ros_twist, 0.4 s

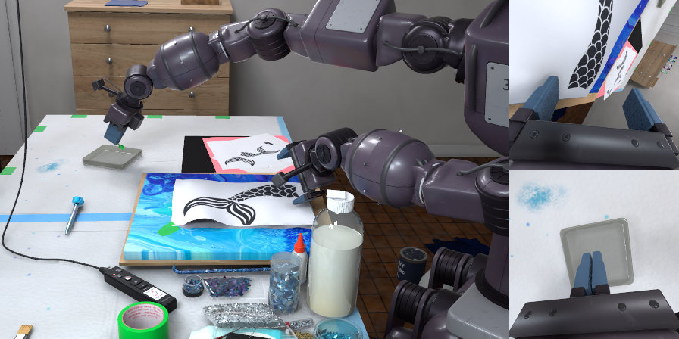R 432 -949 70, 19 -43 -88, -91 -42 1, 2. L 358 -418 95, -23 -73 -64, -20 -61 77, 94. Camera 1321 270 607, -71 -59 -39, -65 76 3

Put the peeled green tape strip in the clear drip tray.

right_twist: {linear: {x: 0.004, y: 0.000, z: -0.039}, angular: {x: 0.00, y: 0.00, z: 0.00}}
right_gripper: {position: 0.000}
left_twist: {linear: {x: 0.000, y: 0.000, z: 0.000}, angular: {x: 0.00, y: 0.00, z: 0.00}}
left_gripper: {position: 0.094}
